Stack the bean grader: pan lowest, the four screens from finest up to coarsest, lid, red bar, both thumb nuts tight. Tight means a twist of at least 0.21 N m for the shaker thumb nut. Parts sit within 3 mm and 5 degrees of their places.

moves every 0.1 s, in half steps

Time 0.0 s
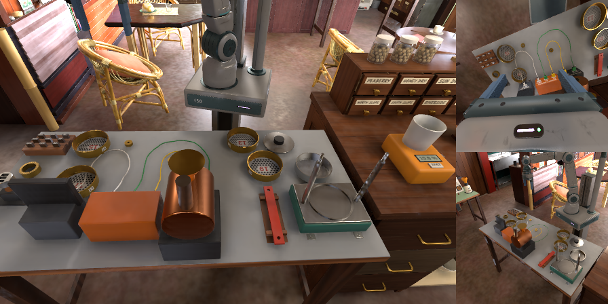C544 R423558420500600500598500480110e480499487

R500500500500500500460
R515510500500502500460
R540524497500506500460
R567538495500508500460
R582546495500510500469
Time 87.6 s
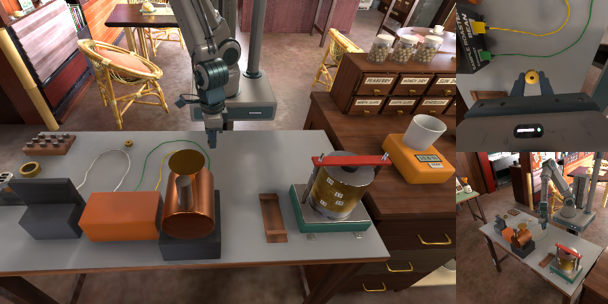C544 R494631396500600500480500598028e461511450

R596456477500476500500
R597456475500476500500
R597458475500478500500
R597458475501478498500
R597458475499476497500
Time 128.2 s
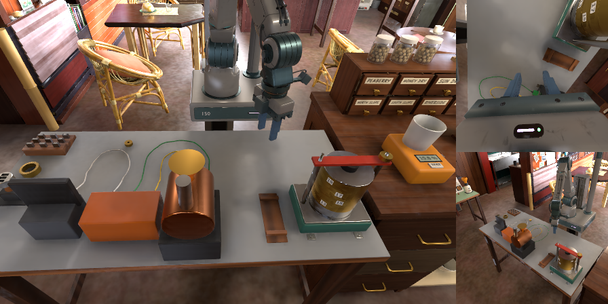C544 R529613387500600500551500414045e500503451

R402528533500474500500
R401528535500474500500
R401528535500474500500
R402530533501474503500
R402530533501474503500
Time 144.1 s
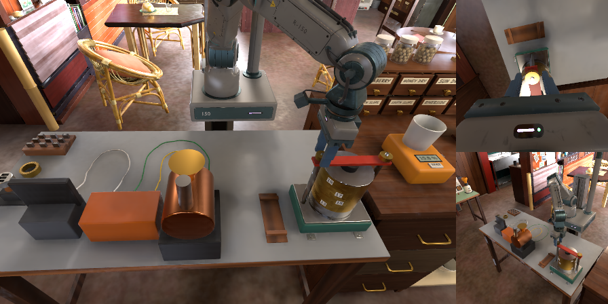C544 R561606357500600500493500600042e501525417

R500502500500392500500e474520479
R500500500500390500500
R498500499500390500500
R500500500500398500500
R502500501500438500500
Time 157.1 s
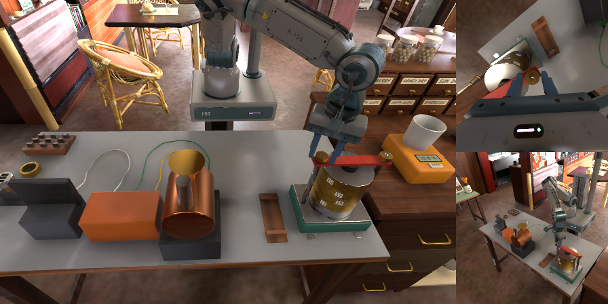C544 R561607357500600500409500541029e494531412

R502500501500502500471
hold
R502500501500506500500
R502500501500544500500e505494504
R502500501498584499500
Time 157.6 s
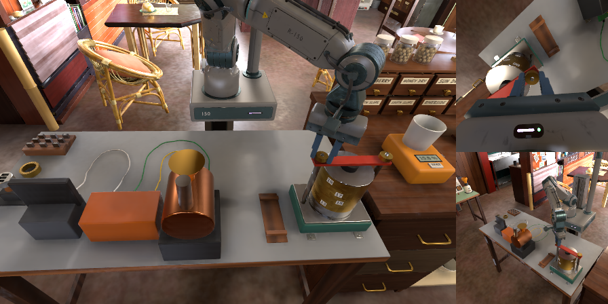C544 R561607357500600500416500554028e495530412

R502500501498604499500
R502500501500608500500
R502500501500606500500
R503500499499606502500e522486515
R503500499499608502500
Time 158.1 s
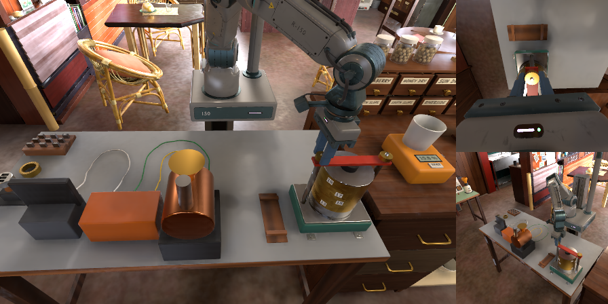C544 R561607357500600500498500600028e501525417

R503500499498608499500
R503500499498606499500
R503500499497606501500
R503500499499608502500
R503500499500608500500
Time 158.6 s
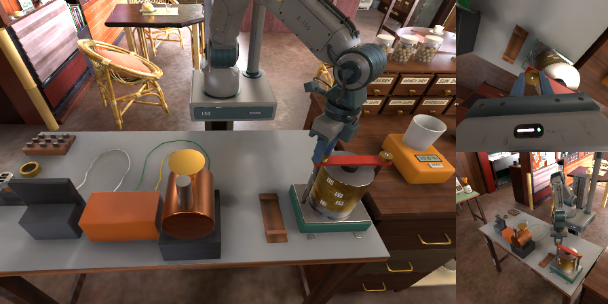C544 R561607357500600500583500555028e508521421

R501498498498606499500
R502498496497606501500e519494512
R501498498499608502500
R501498498500608500500
R501498498499606502500
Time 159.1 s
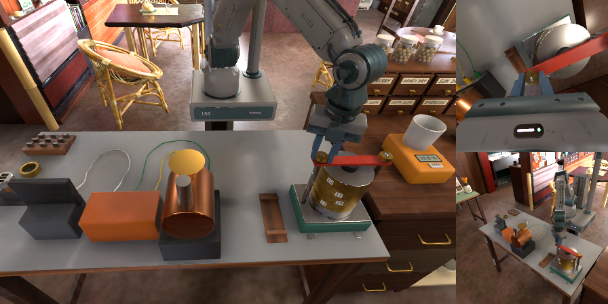C544 R561607357500600500591500459028e513519425

R501498498499606502500
R501498498499606502500
R501498498499606502500
R501498498499608502500
R501498498500600500500
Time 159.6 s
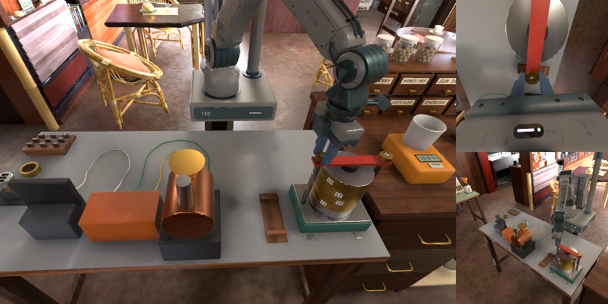C544 R561607357500600500515500401028e520518429

R500498500500562500500
R500498500500522500500
hold
hold
R500498500500500500514
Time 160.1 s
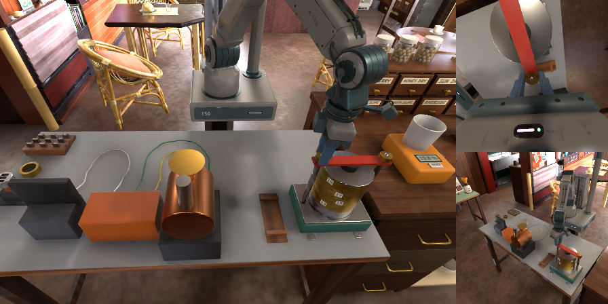C544 R561607357500600500487500401028e522518429

hold
hold
hold
R498500499500476500500e489500495
R498500499500434500500
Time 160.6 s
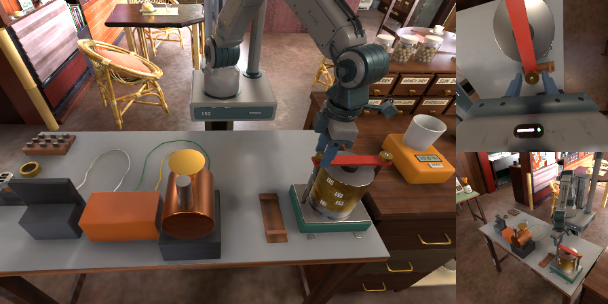C544 R562607357500600500501500400042e521518429

R498500499500404500500
R500500500500394500500
R500500500500394500500
R499500502501394498500
R499500502501394498500e472506484
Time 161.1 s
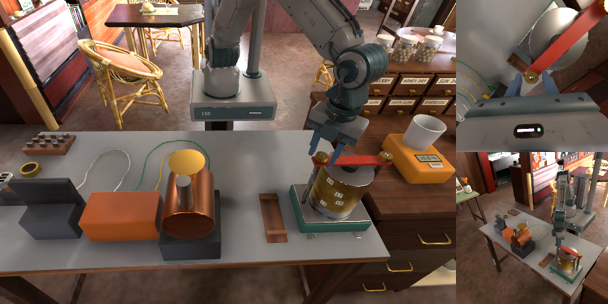C544 R562607357500600500584500446042e516519426

R500500500500394500500
R499500497500394500500
R500500500500394500500
R500500500502394501500
R500500500502394501500
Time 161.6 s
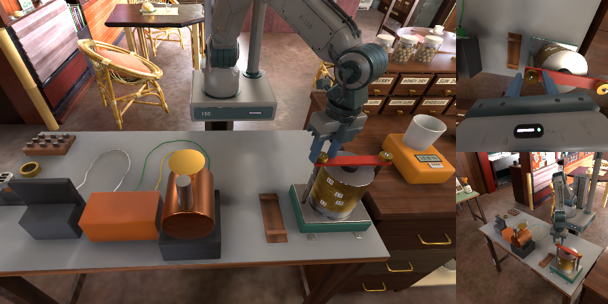C544 R562607357500600500591500542042e509521422

R500500500500394500500
R497500501501394498500e471510482
R497500501501394498500
R499500497500394500500
R502500501500394500500
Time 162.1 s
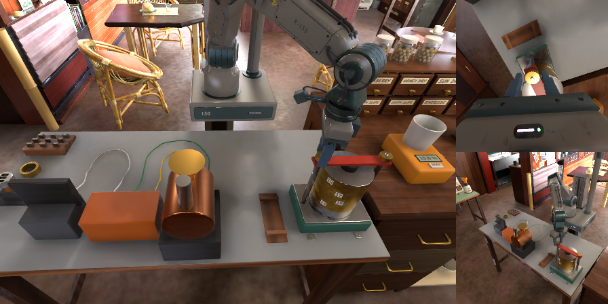C544 R561607357500600500514500599042e503524418

R502500501500394500500
R498500499500394500500e473520480
R498500499500394500500
R500500500500394500500
R500500500500394500500
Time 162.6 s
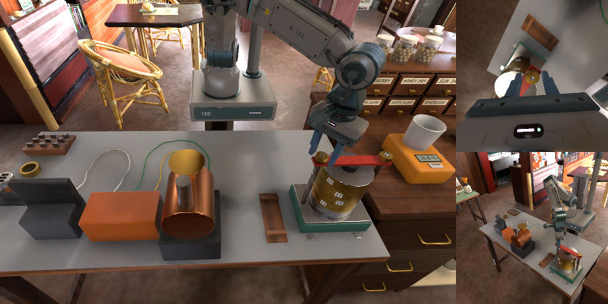C544 R561607357500600500424500565042e496528413

R500500500500418500500
R498500499500462500500
hold
R502500501500500500500
R500500500500500500460
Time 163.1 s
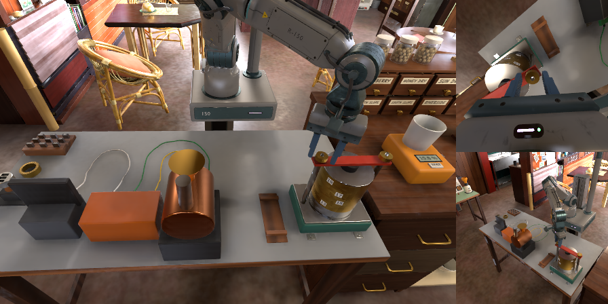C544 R561607357500600500409500542042e494530412

R500500500500500500460
R500500500500500500460
hold
R502500501500524500500
R502500501500566500500e510490508
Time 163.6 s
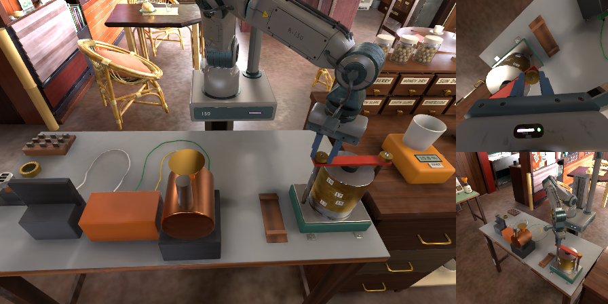C544 R561607357500600500416500554028e495530412

R502500501500596500500
R502500501500606500500
R502500501500608500500
R503500499500608500500
R503500499500606500500
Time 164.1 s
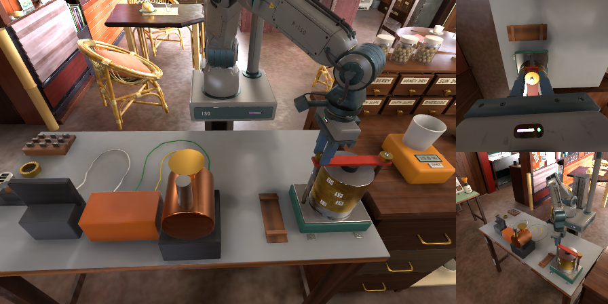C544 R561607357500600500500500600028e500525417

R503500499499606502500e522486515
R503500499499606502500
R503500499498606499500
R503500499498606499500
R503500499497608501500
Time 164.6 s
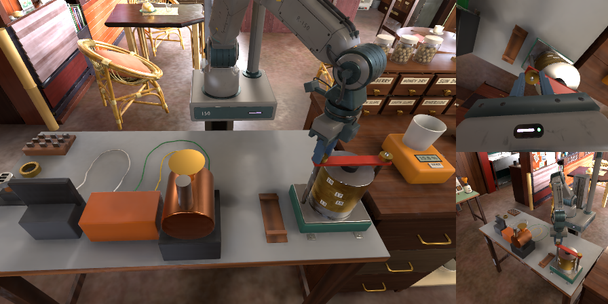C544 R561607357500600500584500555028e507521421

R501500498499608502500
R501498498499606502500
R501498498499606502500e519496512
R501498498497606501500
R501498498497606501500
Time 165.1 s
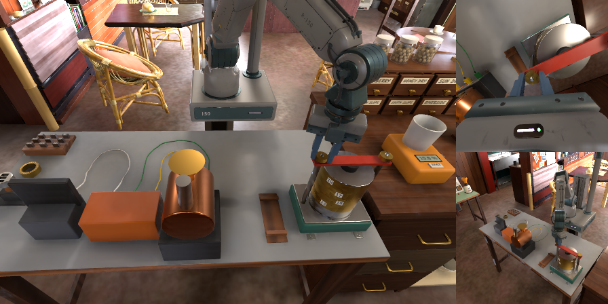C544 R561607357500600500591500459028e513520425

R501498498499606502500
R501498498499608502500
R501498498499608502500
R501498498499606502500
R501498498500606500500
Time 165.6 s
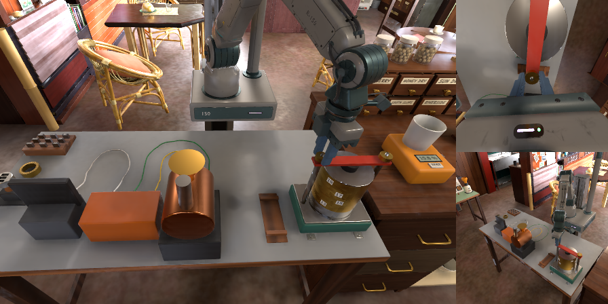C544 R561607357500600500514500401028e519518428

R500498500500582500500
R500498500500540500500
hold
hold
R500498500500500500513
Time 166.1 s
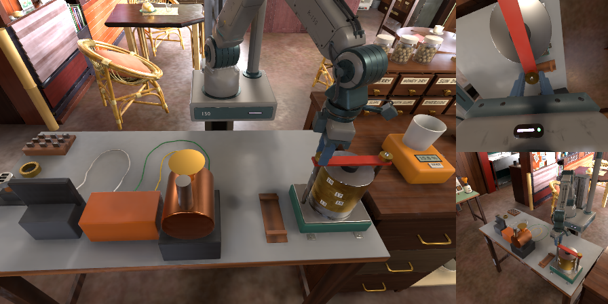C544 R561607357500600500486500401029e522518430

hold
hold
hold
R500500500500492500500
R500500500500454500500e487502490
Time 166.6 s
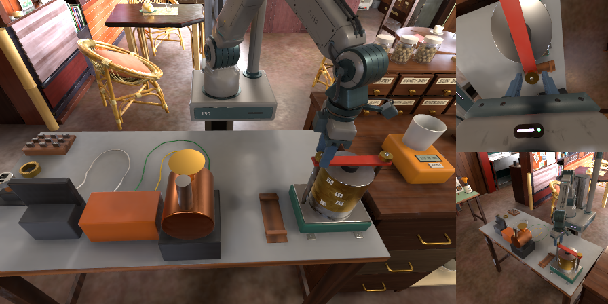C544 R562607357500600500493500400041e522518430

R498500499500416500500
R496500498500398500500
R499500502500394500500
R499500502502394501500
R500500500502394501500
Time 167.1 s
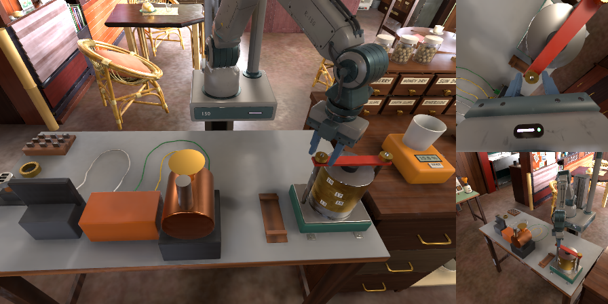C544 R561607357500600500578500437041e516519427

R501500498500394500500
R500500500501394498500e472506484
R499500502501394498500
R498500499500394500500
R500500500500394500500
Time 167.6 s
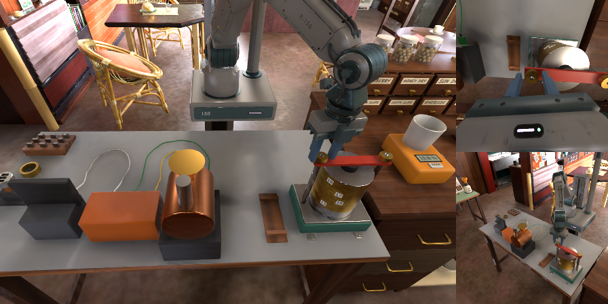C544 R561607357500600500595500531041e510520423

R500500500500394500500
R498500499500394500500
R500500500502394501500e473516480
R500500500502394501500
R498500499500394500500
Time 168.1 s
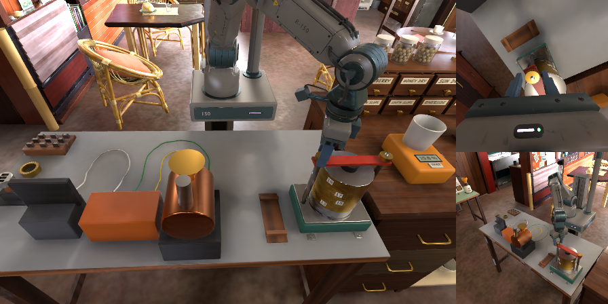C544 R561607357500600500525500597041e503524418

R500500500501394498500
R502500501501394498500
R500502500500394500500
R499500502500394500500e474522479
R500500500500394500500
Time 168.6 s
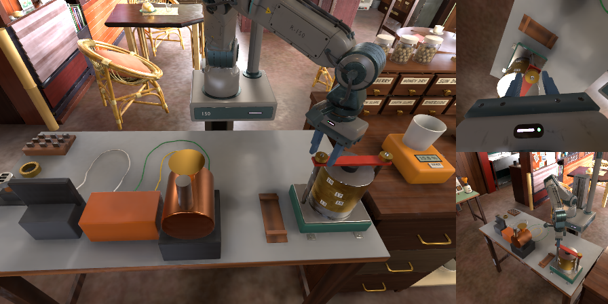C544 R562607357500600500432500573041e497528414

R499500497500400500500
R500500500500438500500
R499500502500478500500
hold
R500500500500500500460
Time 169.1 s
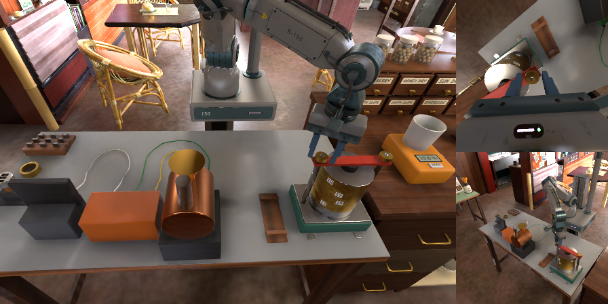C544 R561607357500600500409500542041e494531412

R500498500500502500460
R500498500500502500467
hold
R502498501500508500500
R502500501500544500500
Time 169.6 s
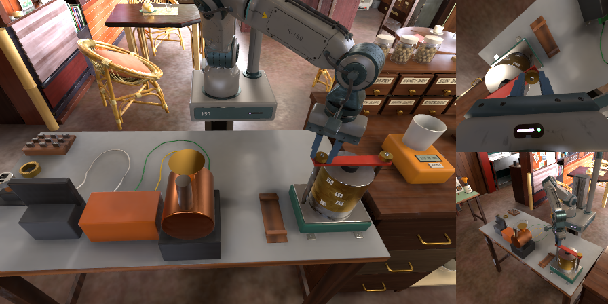C544 R561607357500600500412500548028e494530412

R502500501500584500500
R502500501500602500500
R502500501500606500500e520482515
R502498501500606500500
R503498499500606500500
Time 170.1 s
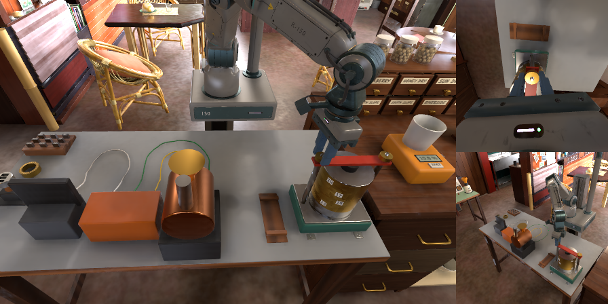C544 R561607357500600500489500599028e499526416

R503498499500608500500
R503498499499608502500
R503498499499606502500
R503498499497606501500e520490515
R503498499497606501500
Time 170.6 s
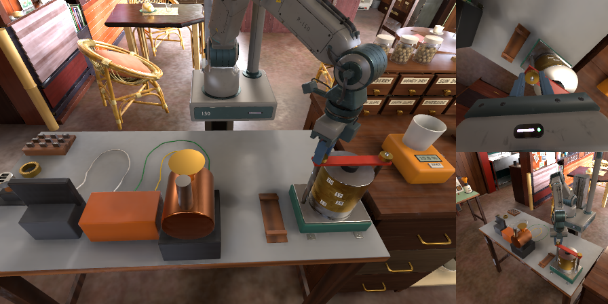C544 R561607357500600501578500562028e506522420

R501498498498606499500
R501498498498606499500
R501498498497608501500
R501498498499608502500
R501498498499606502500
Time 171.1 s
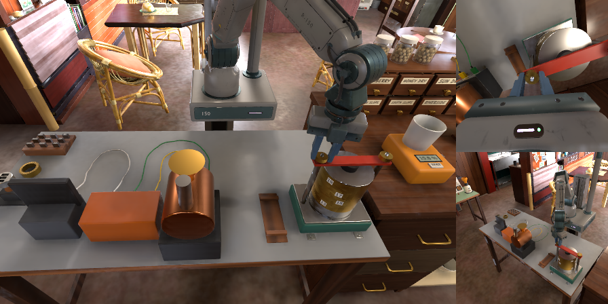C544 R561607357500600501595500468028e513519425

R501498498499606502500
R501498498499606502500
R501498498499606502500e518498509
R501498498499606502500
R501498498500608500500
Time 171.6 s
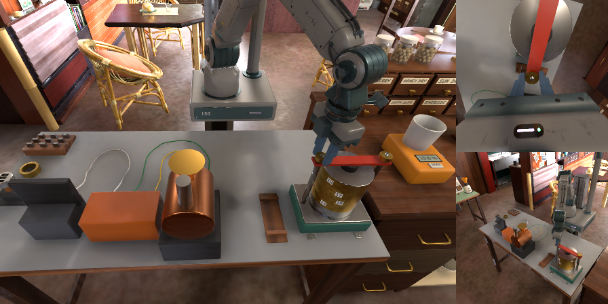C544 R562607357500600500525500403029e518518428

R500498500500602500500
R498498499499564502500
R498498499499524502500
R498498499500506500500
hold
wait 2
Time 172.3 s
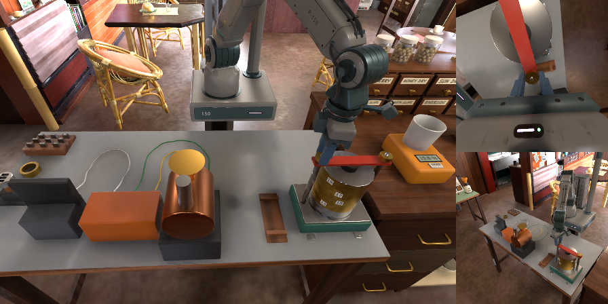C544 R562607357500600500487500401028e521518429

hold
R500498500500502500514
hold
hold
hold
R500488500
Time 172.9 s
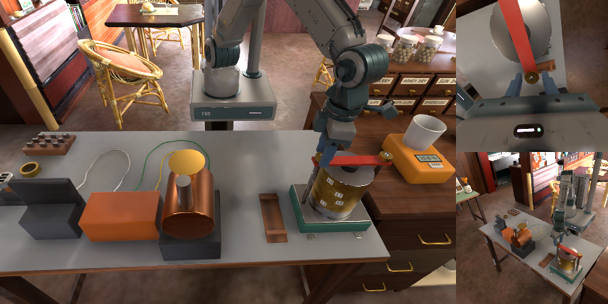C544 R562607357500600500486500401042e521518429

R500464500
R496446505
R492444514
R482454534500500500540
R472468558500500500540
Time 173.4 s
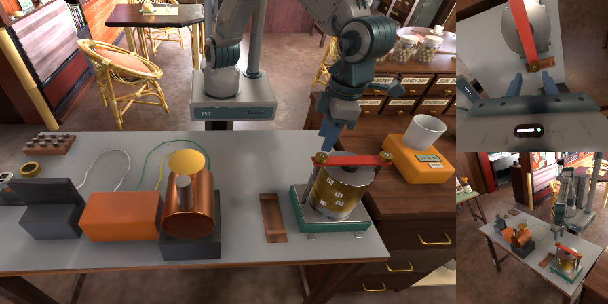C544 R560595360500600500486500401048e519513435

R463476575500500500540
R461478579500500500531
R465478570
R469480559502500501500
R480486539
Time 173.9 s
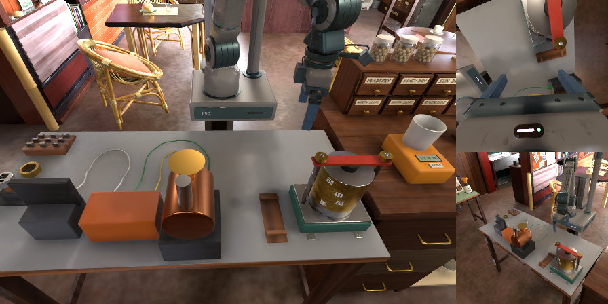C544 R550589379500600499486499401109e511503454

R491494518
hold
hold
hold
hold
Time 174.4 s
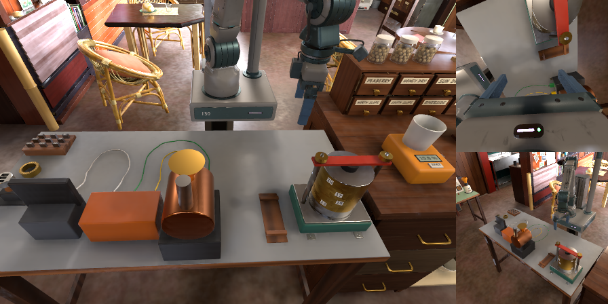C544 R549588381500600500486500401109e510502456

hold
hold
hold
hold
hold
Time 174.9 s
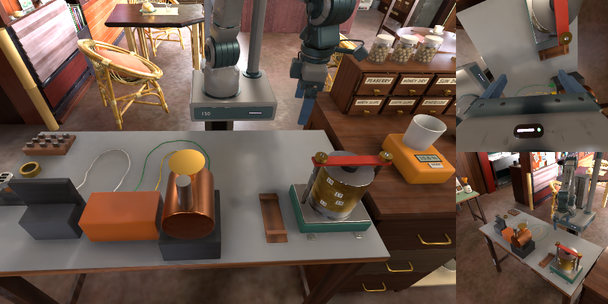C544 R549588381500600500486500401109e510502456

done
